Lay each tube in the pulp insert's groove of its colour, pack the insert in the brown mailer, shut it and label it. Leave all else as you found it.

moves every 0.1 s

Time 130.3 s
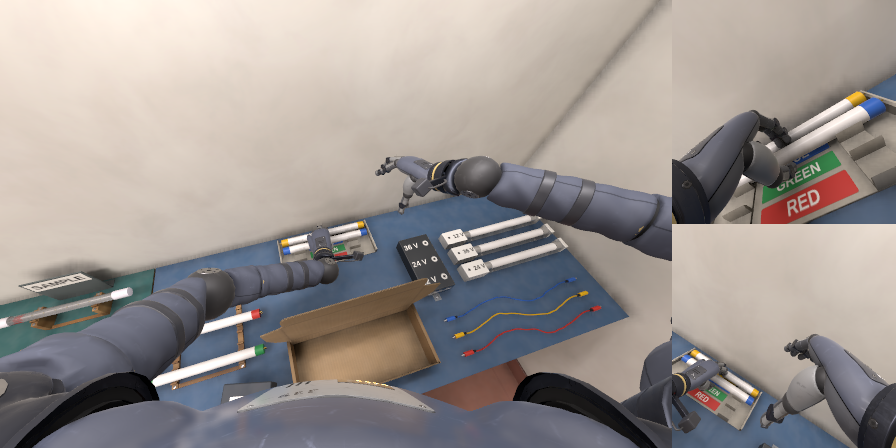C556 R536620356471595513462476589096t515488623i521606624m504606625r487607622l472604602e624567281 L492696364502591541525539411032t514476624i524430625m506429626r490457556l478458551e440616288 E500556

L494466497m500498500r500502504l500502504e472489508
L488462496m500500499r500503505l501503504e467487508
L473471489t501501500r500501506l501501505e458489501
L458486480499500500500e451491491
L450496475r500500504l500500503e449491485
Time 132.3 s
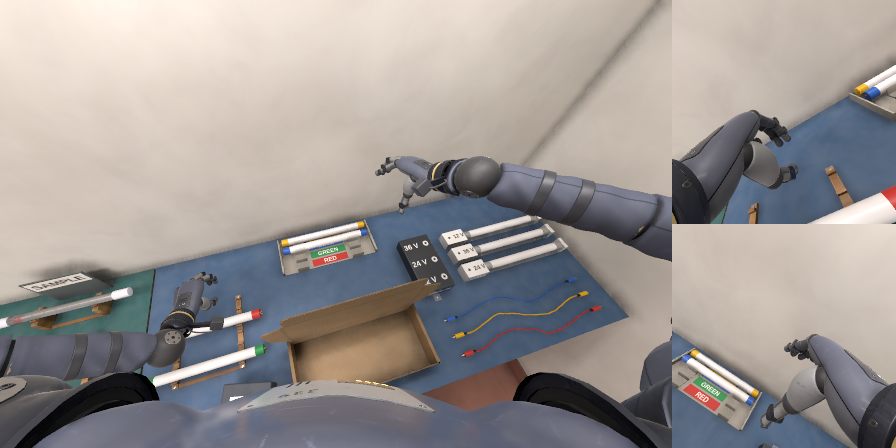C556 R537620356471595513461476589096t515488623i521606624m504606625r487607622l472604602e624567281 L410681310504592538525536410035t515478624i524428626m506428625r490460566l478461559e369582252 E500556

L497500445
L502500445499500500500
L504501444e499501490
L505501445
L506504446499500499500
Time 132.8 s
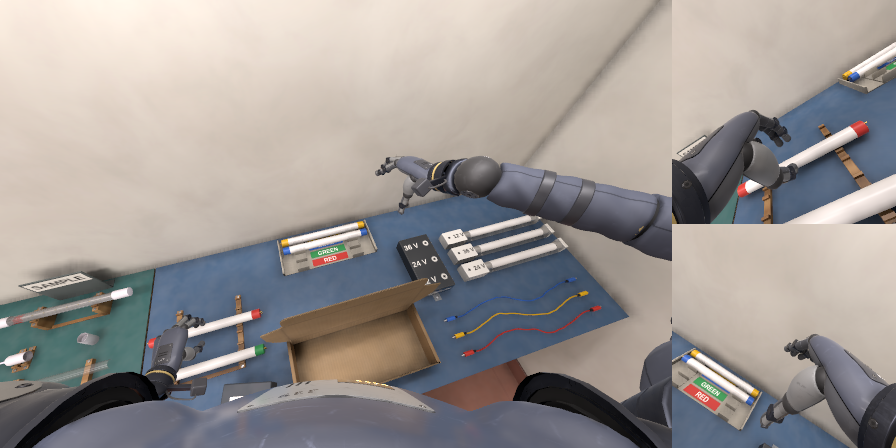C556 R537620356471595513461476589096t515488623i521606624m504606625r487607622l472604602e624567281 L410681280503593537525535410035t515478624i524428625m506428625r490460566l478461559e368581244 E500556

L506509450
L504516468
L502521486
L500516498
hold
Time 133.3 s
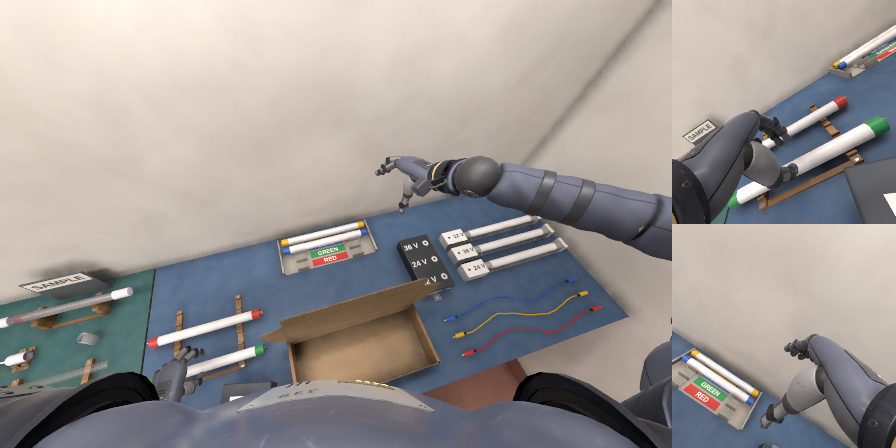C556 R537620356471595513461476589096t515488623i521606624m504606625r487607622l472604602e624567281 L411688265504593537525535410035t515478624i524428625m506428625r490460566l478461559e371589241 E500556

hold
hold
L500507499
L500515499
L500518500
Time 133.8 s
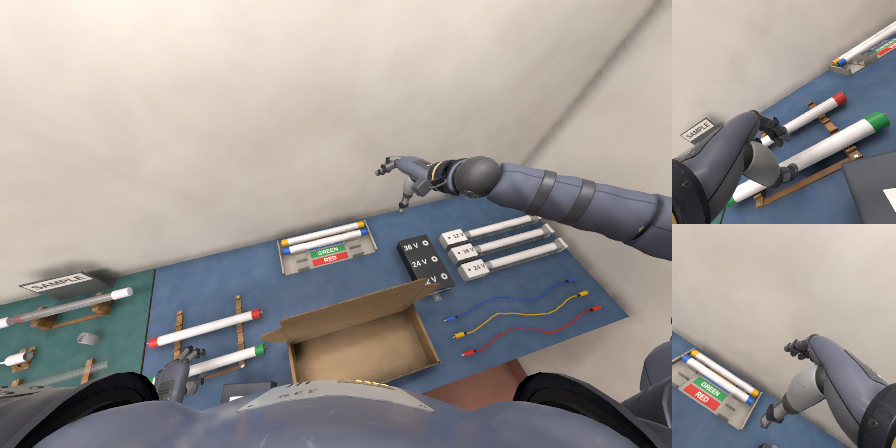C556 R537620356471595513461476589096t515488623i521606624m504606625r487607622l472604602e624567281 L411691265504593537525534410035t515478624i524428625m506428625r490460566l478461559e372592241 E500556

L500516500t500497500i500505500m500504500e508513504
L500514500t500496500
L500512500i500506500m500505500
L500507500t500497500i500506500m500505500
Lt500497500m500505500
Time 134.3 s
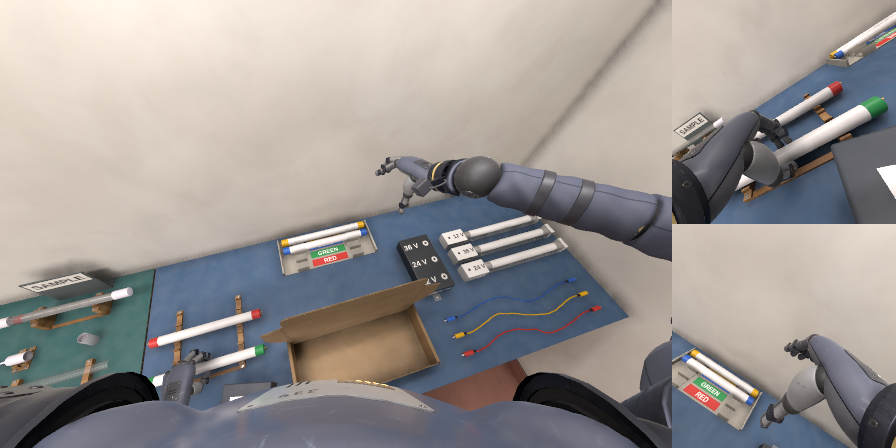C556 R537620356471595513462476589096t515488623i521606624m504606625r487607622l472604602e624567281 L411698265504593537525534410026t515474624i524434626m506433625r490460566l478461559e375597242 E500556

Lt499500500i500501500m501500500
Lt500495499i499502499m500501499r500500499
Lt501490497i499504498m500503498r500500497l501500497
Lt501487497i499506498m499505498
Lt501489497r500500497
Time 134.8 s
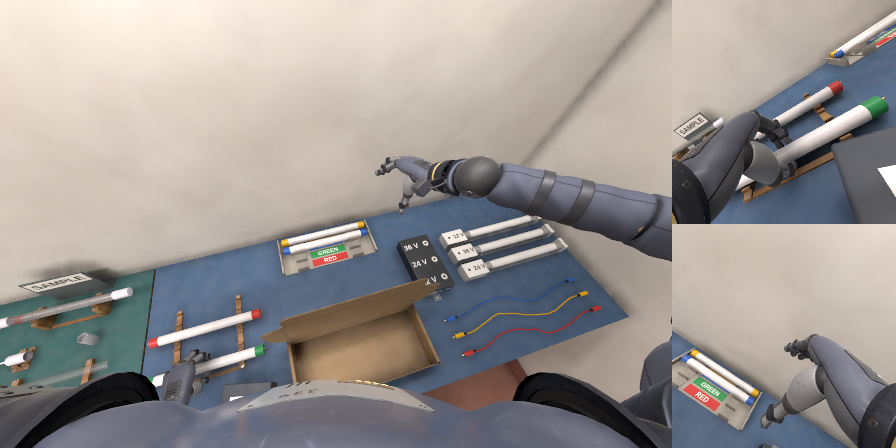C556 R537620356471595513461476589096t515488623i521606624m504606625r487607622l472604602e624567281 L411699265504593536525534410023t515473624i524435625m506435625r490460563l479461557e375597242 E500556

L500500500t501489497i499507498m500505498r500500497l501499498
L500498500l501499498
L500488500r500500497l500500498
L500475501t501489498l500500498
L499465507r500499497l500500498
L498462516
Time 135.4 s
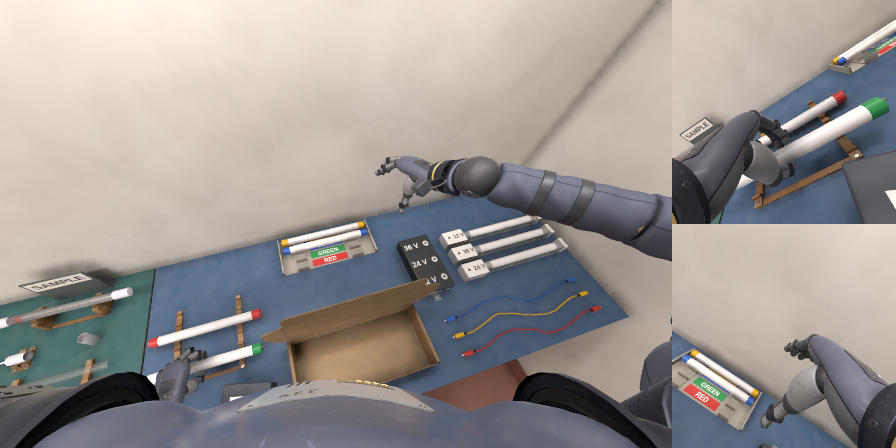C556 R537620356471595513461476589096t515488623i521606624m504606625r487607622l472604602e624567281 L411689267504593536526534410023t515473624i524435625m507435624r490459559l479460553e371590242 E500556

L497473533r500499498l500499498
L496487547
L495495553r499499499e497490514
L494498554
L496498554
